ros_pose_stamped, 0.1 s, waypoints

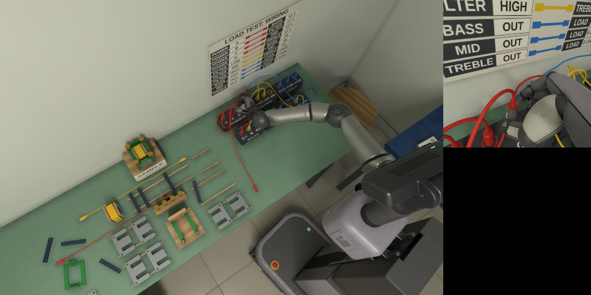R 712 -119 106, 62 33 -71, 48 -88 1, 1, tips 16 28 90, 16 45 92, 6 38 53, -9 37 47. Base. Camera 224 442 1329, 28 -28 -92, -68 -73 1
pose: {position: {x: 0.7124, y: -0.1193, z: 0.1058}, orientation: {x: -0.895, y: -0.230, z: -0.371, w: 0.089}}
gripper: {position: 0.0012}
thumb: {thumb_x: 0.0157, thumb_y: 0.0277, thumb_z: 0.0903}
index: {index_x: 0.0159, index_y: 0.0452, index_z: 0.0918}
middle: {middle_x: 0.0057, middle_y: 0.0380, middle_z: 0.0530}
ring: {ring_x: -0.0086, ring_y: 0.0366, ring_z: 0.0468}
base: {forward: 0.0000, left: 0.0000, turn_left: 0.000}

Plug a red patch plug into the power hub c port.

pose: {position: {x: 0.7122, y: -0.1194, z: 0.0978}, orientation: {x: -0.895, y: -0.231, z: -0.372, w: 0.088}}
gripper: {position: 0.0008}
thumb: {thumb_x: 0.0167, thumb_y: 0.0358, thumb_z: 0.0873}
index: {index_x: 0.0179, index_y: 0.0362, index_z: 0.0869}
middle: {middle_x: 0.0057, middle_y: 0.0380, middle_z: 0.0520}
ring: {ring_x: -0.0086, ring_y: 0.0357, ring_z: 0.0468}
base: {forward: -0.0001, left: 0.0001, turn_left: 0.000}
